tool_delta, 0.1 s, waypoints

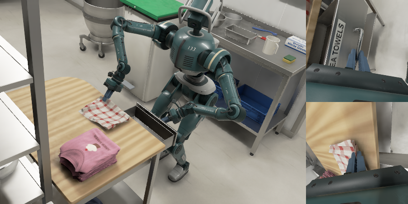R -124 1066 1461, -41 82 -39, 60 57 56, 3. L 211 1184 1447, -80 58 -12, 47 75 46, 10. Base. Camera 1892, 8 58 81, 99 -14 0

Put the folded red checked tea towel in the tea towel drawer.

R500500500500500500497 L505507490501500500498 B501500500
